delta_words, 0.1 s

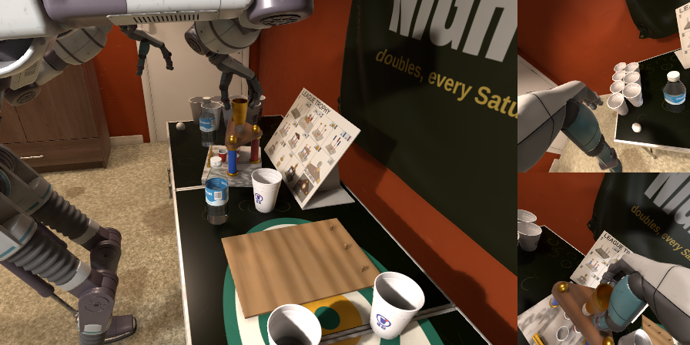R -49 367 1057, 2 100 -1, 93 -1 36, 63, tips 19 16 153, 33 99 155, 9 100 154. L -417 340 1364, 1 100 2, -69 3 -72, 119, tips 21 14 152, 30 -130 154, 6 -130 154. Base. Camera 624, 2 52 86, 100 -5 0

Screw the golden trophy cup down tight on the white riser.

R near 2 tipaway 1 ccw 28 close 1t501500500i500500500m500499500 L right 0 tipaway 0 B500500500
